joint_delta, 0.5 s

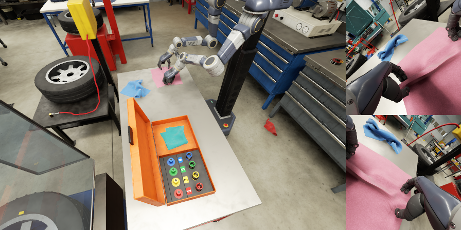R joints -6 2 3 92 -5 -56 8, 487 -185 15, 2 0 -100, 100 -6 2, 50, tips 14 13 125, 23 78 126, 6 78 125, -10 40 66, -21 39 60. L joints 20 55 -109 80 15 -61 87, 497 18 14, 2 0 -100, -100 5 -2, 21, tips 15 -31 123, 23 -66 125, 6 -67 125, -10 -41 61, -21 -40 56. Torso joints 681. Base. Camera 720 992 817, -16 -61 -77, -97 26 -1

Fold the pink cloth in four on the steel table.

R500494500496498511501468t501520498i500489499m500490497r500500495l501501496 L499498498498500500500528t500517502i501489500m500490500r500501505l500500504 B500500500
